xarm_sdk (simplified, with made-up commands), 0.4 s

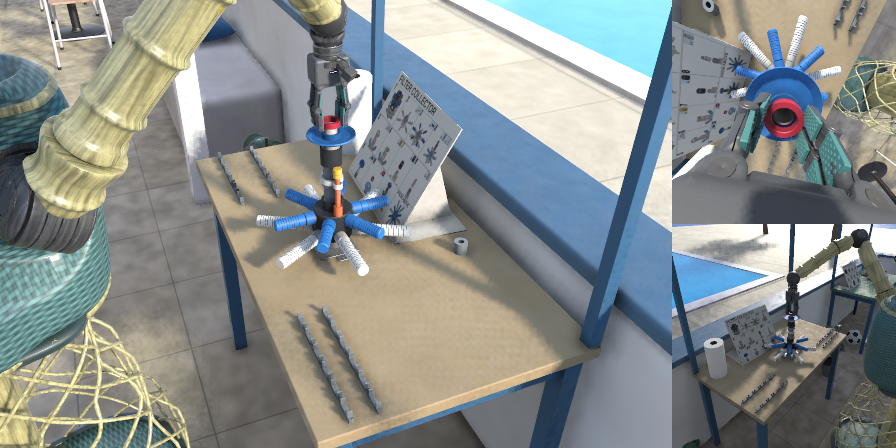R 705 -120 1156, 0 0 -100, -97 25 0, 44. Base. Camera -61 -1192 1775, 48 67 -57, 80 -60 -2
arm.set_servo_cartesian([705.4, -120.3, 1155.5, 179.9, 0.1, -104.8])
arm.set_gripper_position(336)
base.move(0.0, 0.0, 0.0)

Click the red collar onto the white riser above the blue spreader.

arm.set_servo_cartesian([705.6, -120.9, 1135.1, 179.9, 0.1, -104.8])
arm.set_gripper_position(262)
